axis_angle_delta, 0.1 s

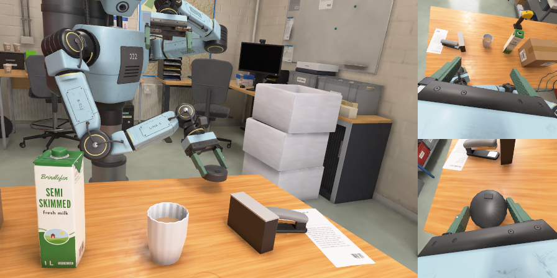R 522 -139 72, 69 -32 -65, -44 -90 -2, 80. L 351 -164 430, 42 -64 -64, -84 -54 0, 110. Camera 834 -1014 445, -35 89 -29, 92 39 9

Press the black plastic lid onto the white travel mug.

right position: -0.6 -4.2 2.6; rotation: -0.46 0.45 -0.77 0.1; gripper: 8.0
left position: 0.0 0.0 0.0
